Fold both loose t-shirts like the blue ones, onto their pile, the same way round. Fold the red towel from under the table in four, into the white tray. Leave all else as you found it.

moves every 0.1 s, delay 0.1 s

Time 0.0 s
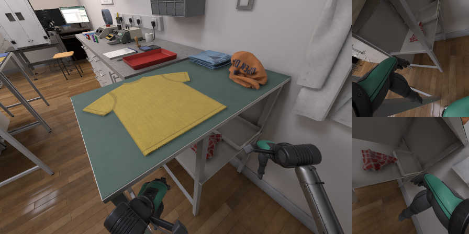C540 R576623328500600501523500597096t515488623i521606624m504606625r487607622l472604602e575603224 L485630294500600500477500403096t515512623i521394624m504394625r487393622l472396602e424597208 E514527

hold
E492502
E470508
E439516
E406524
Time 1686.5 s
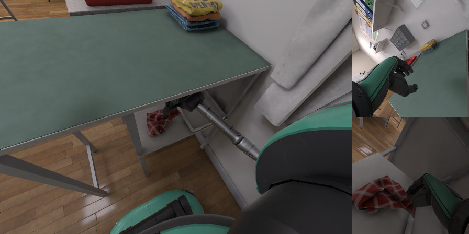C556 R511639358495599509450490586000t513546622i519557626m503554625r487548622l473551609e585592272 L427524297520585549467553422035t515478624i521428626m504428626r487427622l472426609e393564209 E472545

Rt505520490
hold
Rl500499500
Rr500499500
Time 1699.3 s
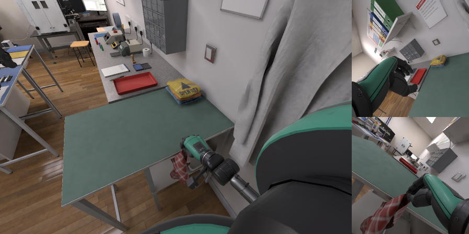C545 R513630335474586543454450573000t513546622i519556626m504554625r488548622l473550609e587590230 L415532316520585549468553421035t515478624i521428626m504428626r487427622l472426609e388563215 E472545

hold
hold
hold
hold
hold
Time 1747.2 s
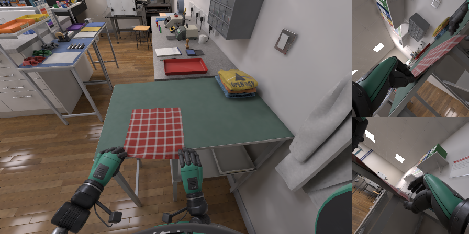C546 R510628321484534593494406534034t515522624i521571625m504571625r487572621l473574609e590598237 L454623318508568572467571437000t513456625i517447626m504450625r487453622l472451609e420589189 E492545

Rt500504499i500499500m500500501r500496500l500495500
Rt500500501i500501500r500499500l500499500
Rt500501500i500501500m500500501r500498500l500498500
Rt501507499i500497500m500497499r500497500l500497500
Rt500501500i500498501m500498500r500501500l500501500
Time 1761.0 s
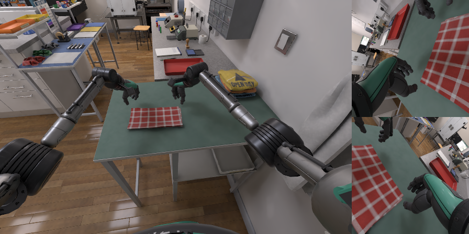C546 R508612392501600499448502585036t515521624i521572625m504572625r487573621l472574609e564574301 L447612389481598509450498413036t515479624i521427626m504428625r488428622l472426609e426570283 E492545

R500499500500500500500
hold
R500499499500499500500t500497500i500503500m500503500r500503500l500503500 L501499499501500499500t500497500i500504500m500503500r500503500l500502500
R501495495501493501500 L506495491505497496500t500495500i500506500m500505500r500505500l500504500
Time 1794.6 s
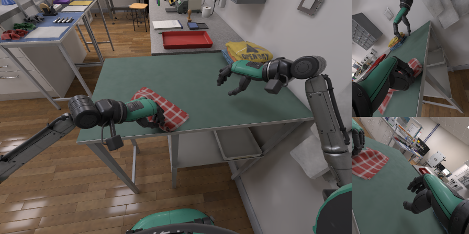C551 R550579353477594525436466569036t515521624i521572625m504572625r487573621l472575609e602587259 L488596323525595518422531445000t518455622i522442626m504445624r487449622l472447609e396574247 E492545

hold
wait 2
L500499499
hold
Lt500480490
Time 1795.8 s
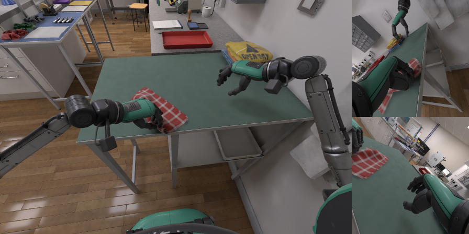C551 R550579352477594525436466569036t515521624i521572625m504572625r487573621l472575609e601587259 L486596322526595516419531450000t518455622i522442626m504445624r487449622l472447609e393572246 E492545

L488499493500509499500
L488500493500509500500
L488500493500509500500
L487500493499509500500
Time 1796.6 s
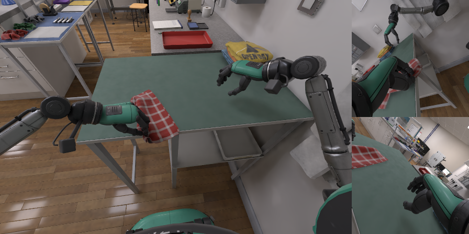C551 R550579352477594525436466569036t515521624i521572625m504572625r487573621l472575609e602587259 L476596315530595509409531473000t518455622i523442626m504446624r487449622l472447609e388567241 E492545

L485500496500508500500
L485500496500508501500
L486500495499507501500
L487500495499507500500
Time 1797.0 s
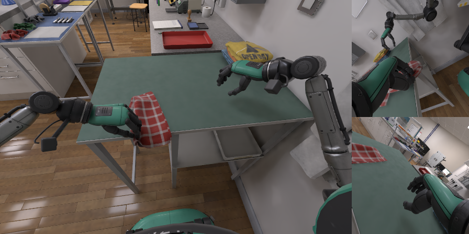C551 R550579352477594525436466569036t515521624i521572625m504572625r487573621l472575609e602587259 L469596313531595506406531484000t518455622i523442626m504446624r487449622l472447609e387565240 E492545

L491500497
hold
hold
hold
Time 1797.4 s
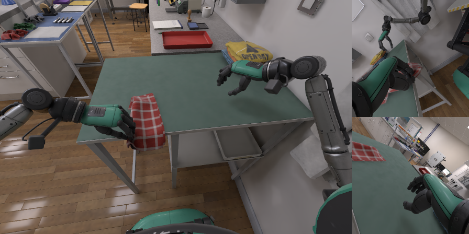C551 R550579352477594525436466569036t515521624i521572625m504572625r487573621l472575609e602587259 L465596311531595503406531490000t518455622i523442626m504446624r487449622l472447609e386564239 E492545

R500500500 L501501500
R500501500 Le500496500
Re499495496 Le501493499
Re498492494 Le502491498
Re497490492 L500501499e504491497
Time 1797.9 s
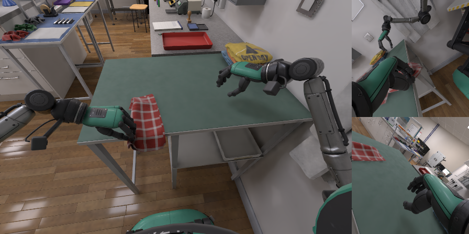C550 R550581353477594525436466569036t515521624i521572625m504572625r487573621l472575609e601587258 L466597312531595503405531490000t518455622i523442626m504446624r487449622l472447609e386565239 E492545

R500501499e497487491 Le505489497
Re496485490 Le505488497
Re496484490 Le506487497
Re496483490 Le506486497
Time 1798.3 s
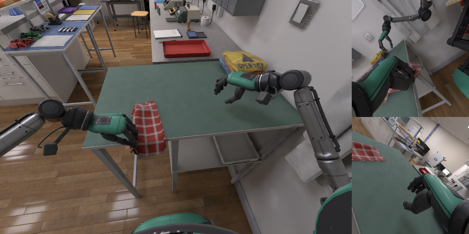C549 R549588356477594525436466569036t515521624i521572625m504572625r487573621l472575609e600589258 L465605314531595503406531490000t518455622i523442626m504446624r487449622l472447609e388568241 E492545

Re496483491 Le506486498
Re496484492 Le506487498
R500500499e496485492 Le506487498
Re496486494 L500499500e505488499
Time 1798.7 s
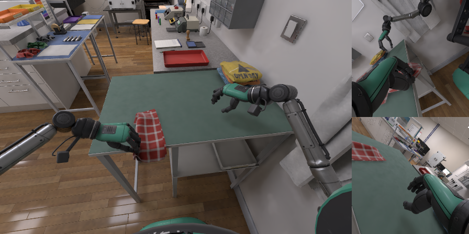C547 R549598359477594525436466569036t515521624i521572625m504572625r487573621l472575609e597592257 L465615317531595503405531490000t518455622i523442626m504446624r487449622l472447609e390571242 E492545

Re497487495 Le505490499
R500500500e498490496 Le504492499
Re499492498 L501499500
R500499500
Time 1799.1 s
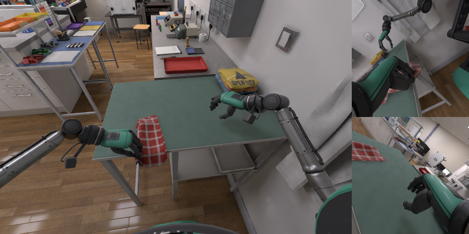C547 R549605360477594525436466569036t515521624i521572625m504572625r487573621l472575609e596593256 L464622319531595503405531490000t518455622i523442626m504446624r487449622l472447609e392574244 E492545

hold
hold
hold
hold
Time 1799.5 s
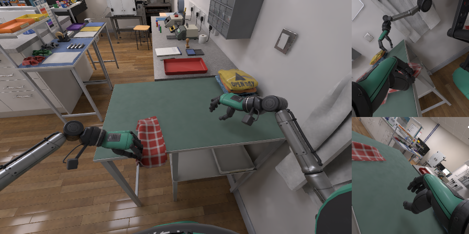C546 R549606360477594525436466569036t515521624i521572625m504572625r487573621l472575609e596593256 L464623319531595503405531489000t518455622i523442626m504446624r487449622l472447609e392574244 E492545

R490501491504500503500t500499500i500502500m500501500r500501500l500501500
R481504483507500507500t500493500i500507500m500507500r500507500l500507500
R477505479508501508500
R477505479509501508500
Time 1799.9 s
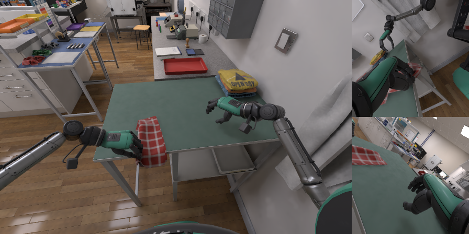C546 R543607356471591531438458566043t515518624i521576626m504576625r487577621l472579610e594596250 L464623319531595503405531489000t518455622i523442626m504446624r487449622l472447609e392574244 E492545

R477505479509500508500
R477506480508500508500
R477506480508501508500
R478506479508501508500t500498500i500502500m500502500r500502500l500502500e484501469
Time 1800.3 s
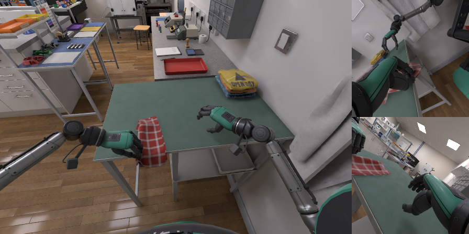C546 R533610347461582543445442560049t515514624i521579625m504579625r487580621l472582609e588599236 L464623319531595503405531489000t518455622i523442626m504446624r487449622l472447609e392574244 E492545

R481508477508500507500t500492500i500508500m500508500r500508500l500508500e488498470
R483509476507500506500t500489500i500511500m500511500r500511500l500510499
R485511475506500505500
R486511475505499505500
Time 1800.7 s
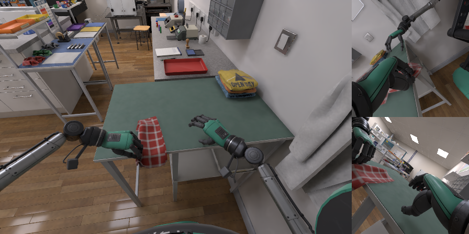C546 R524614336453571553452430553069t515505624i521589626m504589625r487590621l472591609e583598220 L464624319531595503405531489000t518455622i523442626m504446624r487449622l472447609e392575244 E492545

R485511475505499506500m500501500
R485511475506500506500l500501500
R485511475506500505500e480495476
R484511477506499505500e483495481
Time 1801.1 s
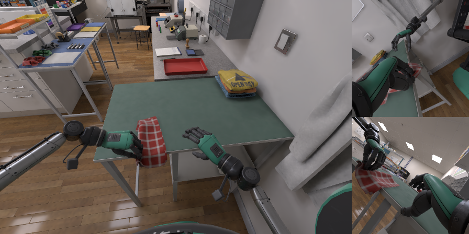C546 R518618327448563558458423547072t515503624i521590625m504590625r487591621l472592608e578597211 L464623319531595503405531489000t518455622i523442626m504446624r487449622l472447609e392575244 E492545

R484515484507499505500e478499489
R483519492507499506500e474504498 L500500500
R482520496507499506500e475506504
R482520496507499506500e479506507
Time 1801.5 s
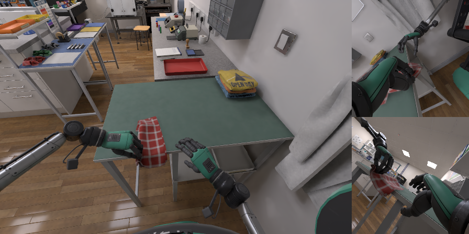C546 R510625321443553563465415539072t515503624i521590625m504590625r487591621l472591608e568596206 L464624319531595503405531489000t518455622i523442626m504446624r487449622l472447609e392575244 E492545

R482520496507499506500e483507510
R483519496506499505500e487507512
R489512498503499503500e494504508
Re499501503
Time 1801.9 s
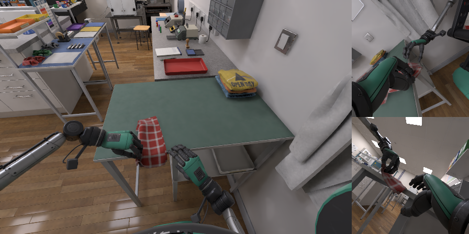C546 R503633320438541567472409530072t515503624i521590625m504590625r487591621l472591608e559599210 L464623319531595503405531489000t518455622i523442626m504446624r487449622l472447609e392574244 E492545

R500500499500500500500
hold
hold
R495499502t500502500i500498500m500498500r500498500l500499500e504501504
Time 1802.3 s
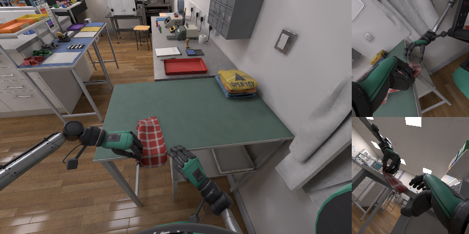C546 R503633319438541567472409530072t515503624i521590625m504590625r487591621l472591608e559599210 L464623319531595503405531489000t518455622i523442626m504446624r487449622l472447609e392574244 E492545

R489498504t500506501m500499500e506503507
R486498505t500502500m500498500e501503507
R486499504m500499500e497503506
R486498504e498502506
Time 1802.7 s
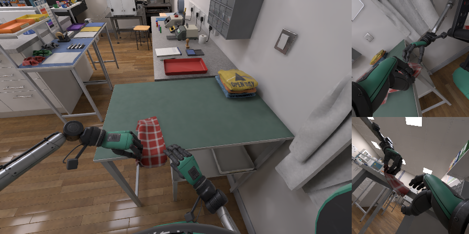C546 R498632321438541567472409530067t515506624i521588625m504589625r487589621l473587610e560600212 L464623319531595503405531489000t518455622i523442626m504446624r487449622l472447609e392574244 E492545

R487498504t500499500l499504499e501503507
R486498502e499502505
R486500500e496501503
R486500499e496501503
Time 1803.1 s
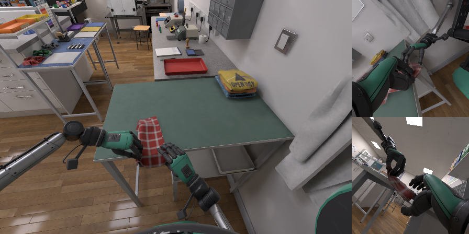C546 R491632322438541567472409530068t515505624i521588625m504588625r487589621l472590609e559601215 L464623319531595503405531489000t518455622i523442626m504446624r487449622l472447609e392574244 E492545

R487500499e496501503
R492499499
hold
hold
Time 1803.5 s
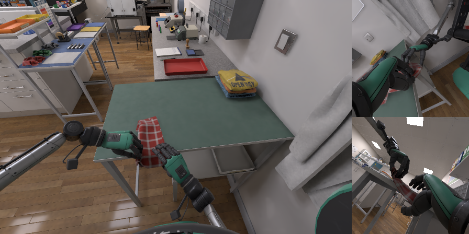C546 R487632322438541567472409530068t515505624i521588625m504588625r487589621l472591609e558601216 L464624319531595503405531489000t518455622i523442626m504446624r487449622l472447609e392574244 E492545

hold
R500499499t500502500r500497500l500497500
R501497498t500508500i500497500m500498500r500494500l500494500
R501497497t500503500i500498500r500498500l500499500
R501497497t500505500i500495500m500495500r500495500l500496500
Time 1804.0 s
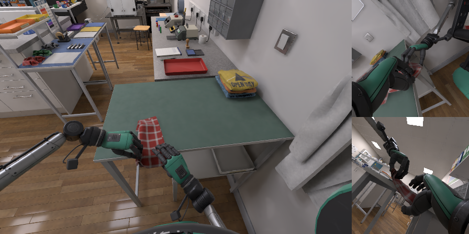C546 R488631321438541567472409530062t515510624i521586625m504587625r487585621l472586609e558601215 L464624319531595503405531489000t518455622i523442626m504446624r487449622l472447609e392574244 E492545

R501497497t500504500i500495500m500495500r500495500l500496500
R502497497i500495500m500495500l500495500
R502497497t500504500i500495500m500495500r500495500l500496500
R501497497t500504500i500495500m500495500r500495500l500495500
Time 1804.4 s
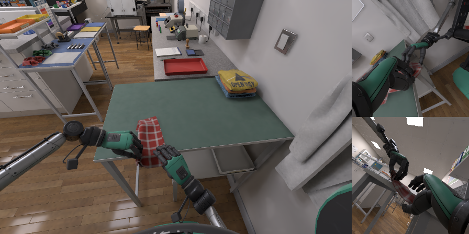C546 R488630320438541567472409530053t515513624i521581625m504582625r487580621l472582609e559601214 L464624319531595503405531489000t518455622i523442626m504446624r487449622l472447609e392574244 E492545

R501497497t500504500i500495500m500495500r500495500l500495500
R501496497t500504500i500495500m500495500r500495500l500495500
R501496497t500504500i500495500m500495500r500495500l500495500
R501497497t500506500i500495500m500495500r500495500l500495500
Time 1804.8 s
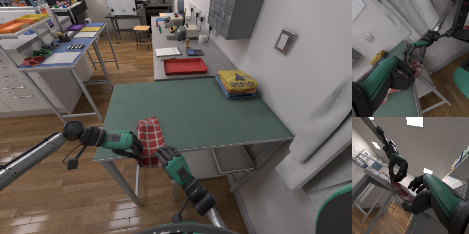C546 R489629319438541567472409530042t515518624i521575625m504575626r487574621l472575609e560600212 L464624319531595503405531489000t518455622i523442626m504446624r487449622l472447609e392574244 E492545

R501497498t500504500i500495500m500495500r500495500l500495500
R501497498t500506500i500495500m500495500r500495500l500495500
R501497497i500495500m500495500r500495500l500496500
R501497497t500504500i500495500m500495500
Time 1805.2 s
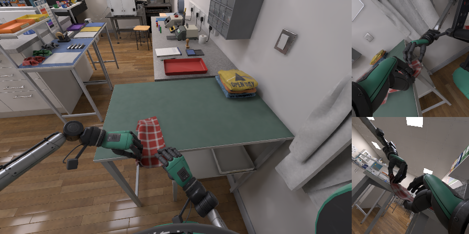C546 R489627318438541567472409530028t515525624i521568626m504568626r487567621l472568609e560599210 L464624319531595503405531489000t518455622i523442626m504446624r487449622l472447609e392574244 E492545

Rt500504500m500496500
Rt500505499i500497499m500498499r500495500l500495500
Rt500511497i500494498m500497498r500494500l500494500
Rt499500500i500499500m500499500r500499500l500499500
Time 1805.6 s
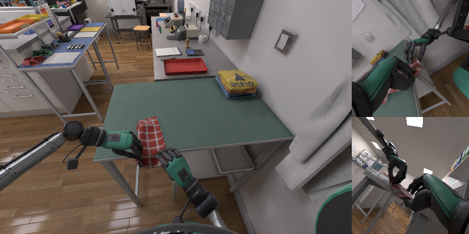C546 R489627317438541567472409530019t515529624i521563625m504564625r487563622l472565609e561599210 L464624319531595503405531489000t518455622i523442626m504446624r487449622l472447609e392574244 E492545

Rt500502500i500499500m500499500r500498500l501497500
Rt501504499i500498500m500498500r500498500
Rt500498501i500502501m500501501r500503500l500503500
Ri500503501r500505500l500505500
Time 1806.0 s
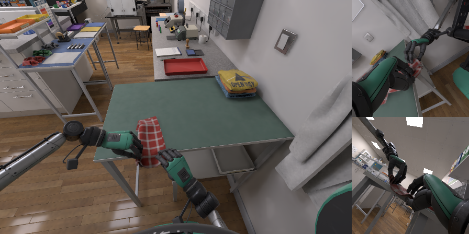C546 R489627317438541567472409530012t516534623i521561625m504563625r487560622l473562609e560599210 L464624319531595503405531489000t518455622i523442626m504446624r487449622l472447609e392574244 E492545

hold
Rm500501500
hold
Rt500501500i500498500m500498500r500498500l500498500
R501500499
Rt500504500i500496500m500496500r500496500l500497500
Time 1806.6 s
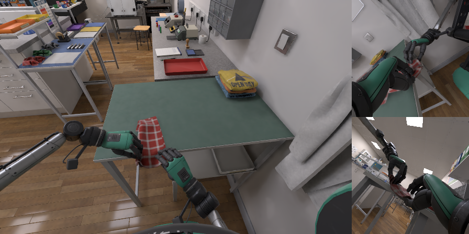C546 R489627317438541567472409530018t515530624i521563626m504564626r487564622l472566609e560599210 L464624319531595503405531489000t518455622i523442626m504446624r487449622l472447609e392574244 E492545

Rt500505499i500497499m500499499r500494500l500494500
R500500500t500501500i500498500m500498500r500499500l500498500
Rt500501500m500499500
R500500500t500499500r500499500l500499500
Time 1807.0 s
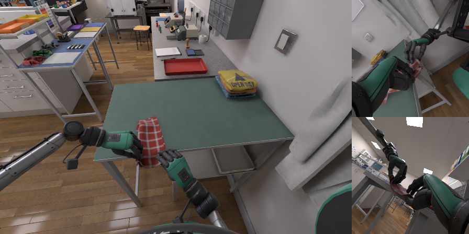C546 R490627317438541567472409530012t515533624i521560626m504561625r487561622l472562609e561599210 L464624319531595503405531489000t518455622i523442626m504446624r487449622l472447609e392574244 E492545

R500500499t500505499i500497499m500499499r500494500l500495500
Rt500501500i500498500m500499500r500499500l500498500
R501500499t500501500i500499500r500497500l500497500
Rt501508497i500495498m500497499r500497500l500497500
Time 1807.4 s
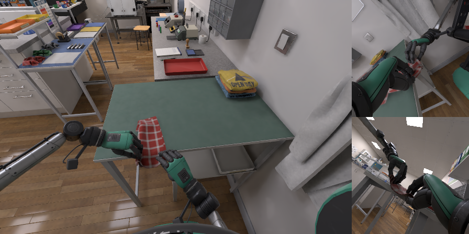C546 R490627317438541567472409530008t515535624i521558625m504560625r487558622l472559609e561599209 L464624319531595503405531489000t518455622i523442626m504446624r487449622l472447609e392574244 E492545

Rt500502500i500498500m500497500r500499500l501500500
R500500500t500504499i500497499m500499499r500497500l500498500
Rt501509497i499495498m500498499
Rt502519492i499489496m500495498r500497500l500497500
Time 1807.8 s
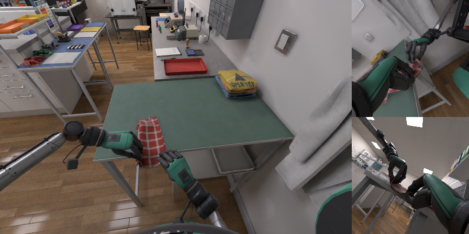C546 R490627317438541567472409530002t515539623i521555625m504557625r487555622l472556609e561599209 L464624319531595503405531489000t518455622i523442626m504446624r487449622l472447609e392574244 E492545

R500500500t503522490i499487495m500494498
hold
Rt503521490m500495498r500499500l500499500
Ri499486494
Rt503521490i499485494r500499500l500499500
Rm501495498r500499500
hold
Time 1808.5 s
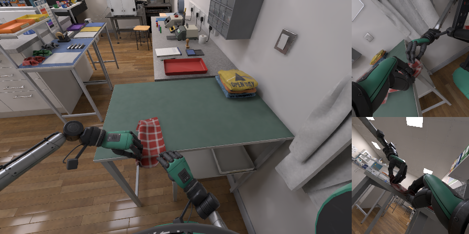C546 R490627317438541567472409530000t515542622i521555625m504555624r487551622l472553609e561599209 L464624319531595503405531489000t518455622i523442626m504446624r487449622l472447609e392574244 E492545

Rt503522490r500499500l500499500
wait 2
Ri499484494m500494498r500499500 L498499500
L496499499t500485494i498513495m500502499r500498500l500498500
Rm500494497 L495500499t498500499i498504498m500496500r500492500l500494500
Rt503523489i500484493m500494497r500499500l500499500 L496499499t497508502i498501499m500496501l499493500
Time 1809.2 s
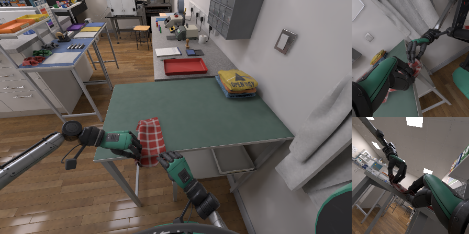C546 R490628317438541567472409530000t515542623i520555625m504554625r487550622l472552609e561599209 L463623319531595503405531489000t518455622i522441626m504445624r487448622l473446609e392574243 E492545

L495498499t497516502i499494499m500490501r500488500l500493500
L494498499t498523502i500486500m500486501r500486500l500489500
Rt503523489 L493497499t499521501i500482500m500484500r500483500l500486501
L493496499t500513500m500488500l500488501
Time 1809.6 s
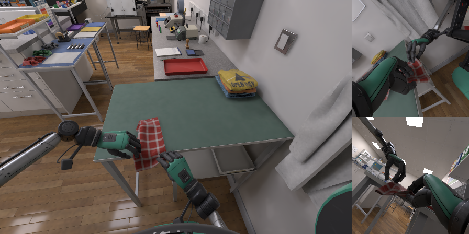C546 R490628317438541567472409530000t516543623i522555625m504554624r487549622l472551609e561599209 L460622318531595503405531490033t514478624i521429625m504430625r487430622l472432610e391573242 E492545

L491492498501497497500l500489500
L489488496501494494500
L488486494501493493500
L489487494502492493500
